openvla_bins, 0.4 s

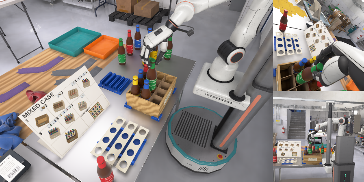R 91 -155 911, -3 70 72, -96 18 -21, 20, tips 22 48 175, 34 89 177, 9 89 177, -15 61 80, -31 60 73. Base. Camera 859, 0 -70 -71

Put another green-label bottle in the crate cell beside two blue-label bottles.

128 162 162 128 128 128 9 128 128 128 128 128 128 128 128 128 128 128 128 128 128 128 128 128 128
